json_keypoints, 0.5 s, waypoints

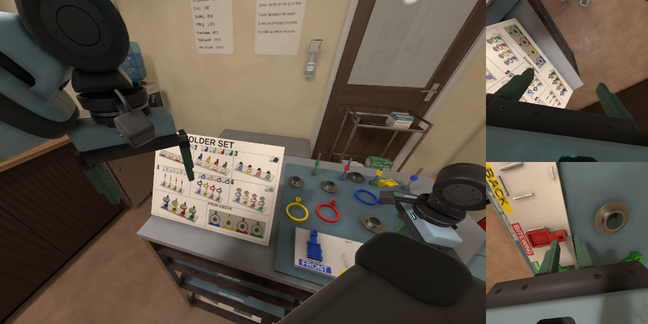R 187 -504 936, 1 -1 -100, 75 -67 1, 26. L 432 5 1161, 0 0 -100, 0 100 0, 110. Base. Camera 178 -39 1358, 72 -37 -59, -45 -89 0
{"right": {"points": [186.8, -503.0, 1056.4, 170.2, -488.3, 936.2, 204.8, -519.1, 936.5]}, "left": {"points": [431.2, 5.4, 1281.1, 431.5, 70.2, 1161.0, 431.6, -59.8, 1161.2]}, "base": [0.0, 0.0, 0.000]}

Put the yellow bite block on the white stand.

{"right": {"points": [240.8, -610.0, 1069.9, 210.4, -588.3, 949.8, 272.4, -630.8, 950.0]}, "left": {"points": [431.6, 4.8, 1280.8, 431.8, 69.6, 1160.7, 431.9, -60.4, 1160.9]}, "base": [-0.1, 0.0, 0.000]}
